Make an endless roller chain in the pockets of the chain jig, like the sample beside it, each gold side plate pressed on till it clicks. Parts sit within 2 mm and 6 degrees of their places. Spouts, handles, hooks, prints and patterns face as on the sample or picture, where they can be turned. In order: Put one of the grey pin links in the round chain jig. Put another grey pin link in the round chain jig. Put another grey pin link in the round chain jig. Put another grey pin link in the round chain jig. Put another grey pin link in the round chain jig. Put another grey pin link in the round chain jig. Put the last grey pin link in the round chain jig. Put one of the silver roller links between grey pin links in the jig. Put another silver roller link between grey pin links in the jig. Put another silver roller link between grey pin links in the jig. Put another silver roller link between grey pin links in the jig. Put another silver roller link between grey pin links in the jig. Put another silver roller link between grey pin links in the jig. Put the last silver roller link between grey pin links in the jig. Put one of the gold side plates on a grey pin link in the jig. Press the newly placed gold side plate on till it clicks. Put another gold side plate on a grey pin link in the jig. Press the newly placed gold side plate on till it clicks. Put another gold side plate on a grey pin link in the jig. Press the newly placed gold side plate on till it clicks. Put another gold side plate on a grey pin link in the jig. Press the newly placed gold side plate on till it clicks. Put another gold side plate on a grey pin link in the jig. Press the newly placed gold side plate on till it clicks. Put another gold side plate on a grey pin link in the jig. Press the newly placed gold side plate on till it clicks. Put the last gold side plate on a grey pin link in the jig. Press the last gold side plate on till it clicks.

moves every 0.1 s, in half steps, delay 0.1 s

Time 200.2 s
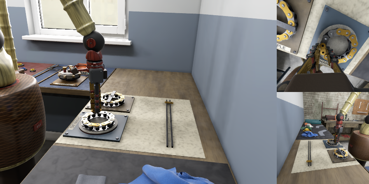C522 R458602453499600500533501406020e400446455

hold
hold
hold
R499500497
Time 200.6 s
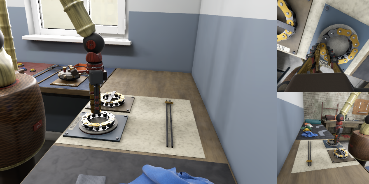C522 R458603453499600500533501406020e401447455

hold
R498500499500500500510
R498500499500500500507
hold
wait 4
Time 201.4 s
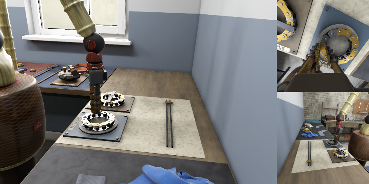C522 R458603453499600501533501406020e401447455

hold
hold
hold
R496492498
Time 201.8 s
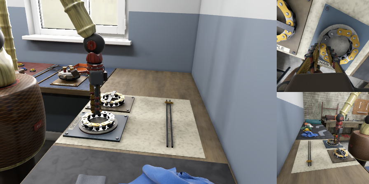C522 R458604453499600501533501406027e401447455

R496486498498500499500
R497486496498500499484
R498490499
hold
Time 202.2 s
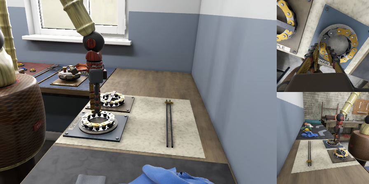C522 R458602453499600500533500406027e400446456

hold
hold
hold
hold
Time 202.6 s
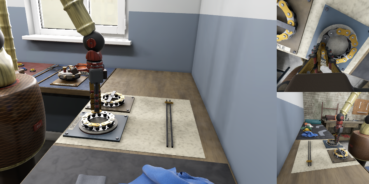C522 R458602453499600500533500406011e400446456

hold
R497504496
R497510496
R496518498
R496524498
R496526498
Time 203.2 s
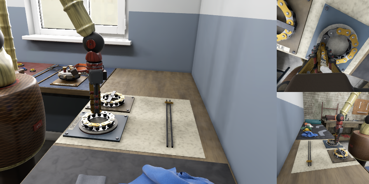C522 R458603453499600500533500406011e400447455

hold
R496524498
hold
R496522498
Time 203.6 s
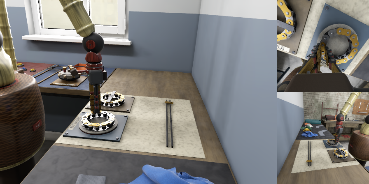C522 R457603453499600500533500406011e401447455

R498510499
R498496499
R498490499
R498484499
R501476503501502498500
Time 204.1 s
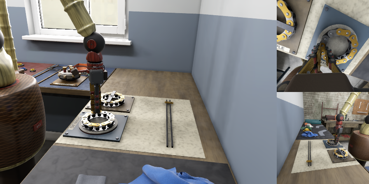C522 R458603453499600500533500406011e400447455

R510470507501506498519
R536476522500512500500
R565486535500516500500
R591496550500518500500
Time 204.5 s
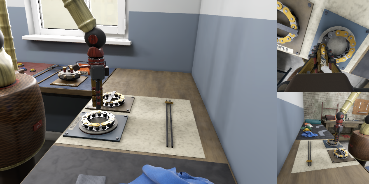C522 R461598455500600500529500404011e399445456

R608498557500520500500
R616496564501520498500
R615496565501518498500
R613496565503518499500
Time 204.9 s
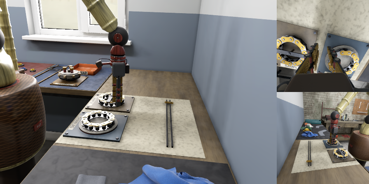C522 R483598467499600499516500401030e412452462

R616496564504520497500
R616496564502520496500
R616498564502520496500
R616502564501520498500
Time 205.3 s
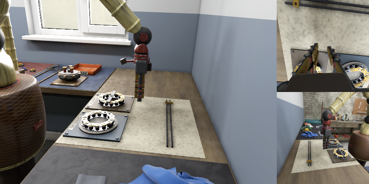C522 R507598481499600500502500400030e427463468

R617508562502520496500
R611518561502518496500
R600528556502518496500
R575532542502518496500
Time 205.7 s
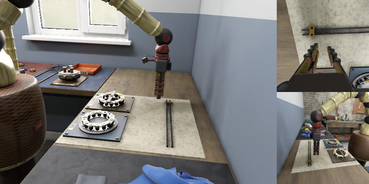C522 R532601494499600500488500401030e442480475

R550528526502514496500
R524516511502508496500
R508506502
hold
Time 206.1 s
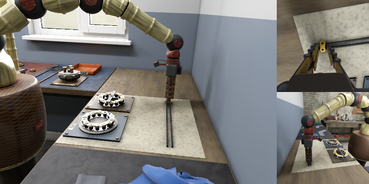C522 R544607501499600500478500402030e450494479

hold
hold
R499508497
R497518496
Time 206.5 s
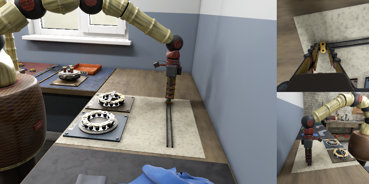C522 R544607501500600501478501402030e450494479

R497520496
R498512499
hold
hold
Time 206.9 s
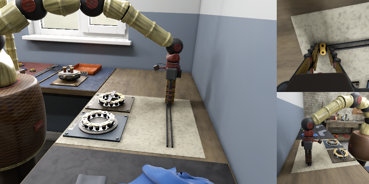C522 R544611501500600501478501402030e451497479

hold
R496502498502500501470
hold
hold
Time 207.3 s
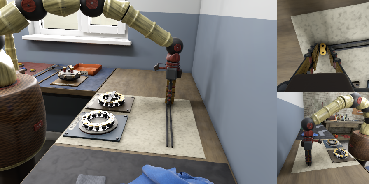C522 R544611501500600501478501403030e451497479

hold
hold
R496500500
hold
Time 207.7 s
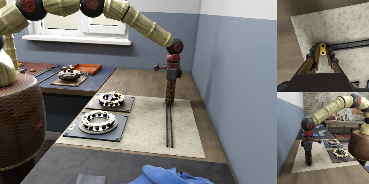C522 R545611501500600501478501403020e451497479

hold
hold
hold
R495492497
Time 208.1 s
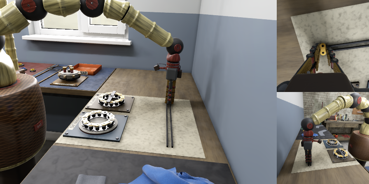C522 R545611501500600501478501402020e451497479

R491482496500502500500
R479456488500504500500
R463432476500508500500
R436420457500510500500
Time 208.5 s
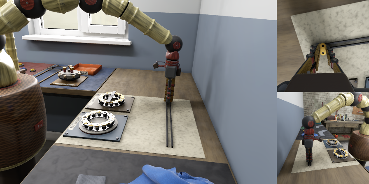C522 R542606500500600501476501403020e449493479

R413430441500510500500
R397454432499510502500
R391478426499512502500
R387494425499512502500
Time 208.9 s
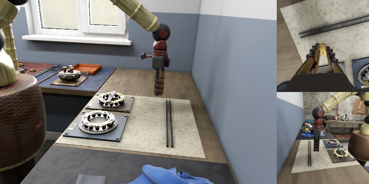C522 R524595487501600501469501405020e436472472

R387498425499512502500
R387498425498512504500
R387498425498512504500
R389500426499512502500
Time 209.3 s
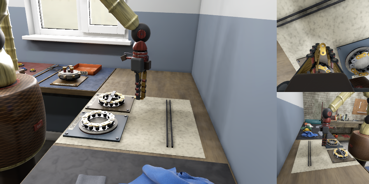C522 R501595472501600501460501408020e422458465

R389504426499512502500
R392512429499512502500
R402520436499512502500
R425526449499510502500
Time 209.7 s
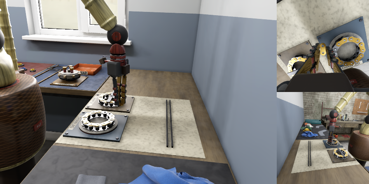C522 R479597458501600501453501412020e409450458

R450524465499508502500
R475516482
R490508493499502502500
hold
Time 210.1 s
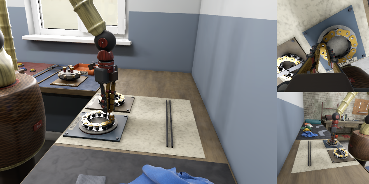C522 R470601452501600501448501414020e406449454

hold
hold
R496502498
R496508498
R498508499
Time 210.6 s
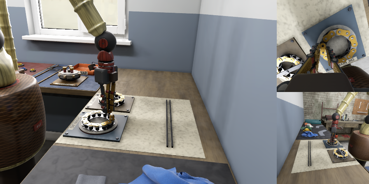C522 R470602452500600500448500415020e406449454

R498504499
R498502499
hold
hold
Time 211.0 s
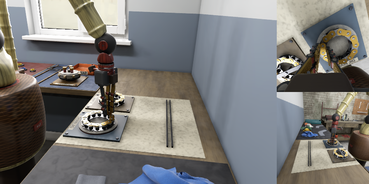C522 R470603452500600501448500414020e407450454

R499500497500500500510
R499500497500500500507
hold
hold
hold
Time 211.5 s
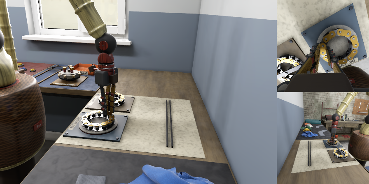C522 R470604452500600500448500414020e407450454

R498496499
R496492500
R496486500
R496486500
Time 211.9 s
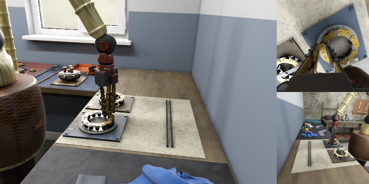C522 R470604452500600500448500415027e407450454

R496490498499500502500
hold
hold
R498498499500500500484
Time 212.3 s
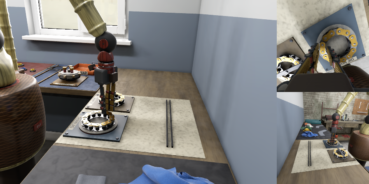C522 R470602452499600500448499414027e407449455

hold
hold
hold
hold
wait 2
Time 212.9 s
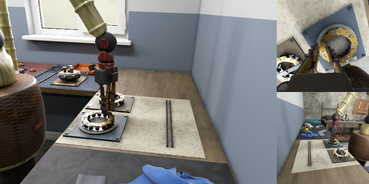C522 R470602452499600500448499414025e407449455

hold
hold
R498496499
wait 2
R498502499
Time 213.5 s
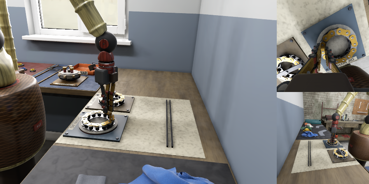C522 R470602452499600500448499414011e407449455

R496510498
R496518498
R495524497
R495526497
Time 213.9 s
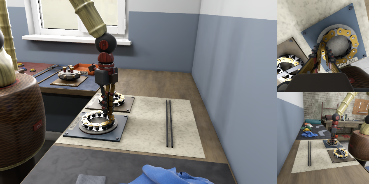C522 R470603452499600500448500414011e407450455

R495526497500500500500
hold
hold
R495528497
R495530497
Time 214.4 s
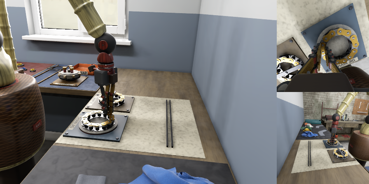C522 R470603452500600500448500414011e408451455

hold
hold
R496512498
R497496496
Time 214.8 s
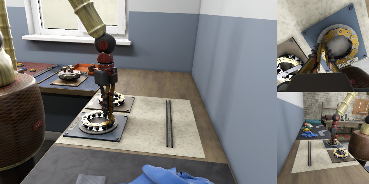C522 R470603452500600500448500414011e408451455

R497482496
R496470498498500499540
R494450499500500500540
R494436499500500500540
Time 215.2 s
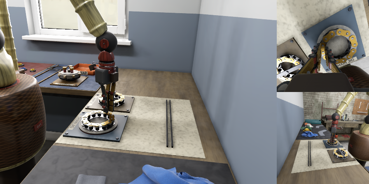C522 R470601452499600500448499414011e406449455

R498426499501500498540
R498422499500500500540
R499424497500500500540
R499432497500500500537
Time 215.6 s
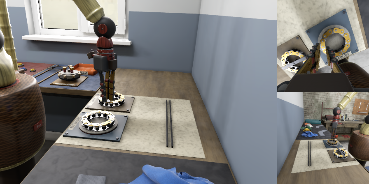C522 R469587452500600500448500414023e397442455

R498448499
R498464499
R498480499
hold
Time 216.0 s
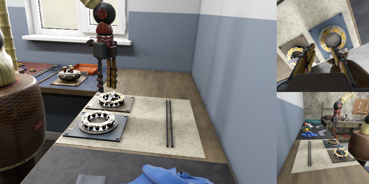C522 R470576452500600500448500414058e391438456

hold
hold
hold
hold
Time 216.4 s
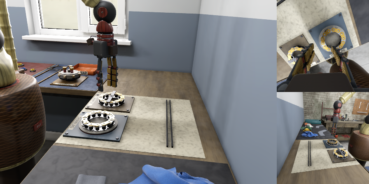C522 R470575452500600500448500414060e390438456

hold
hold
hold
hold
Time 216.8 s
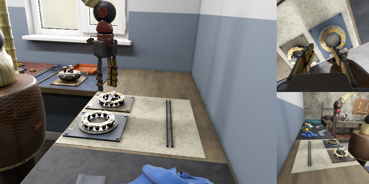C522 R470575452500600500448500414060e390438456

done
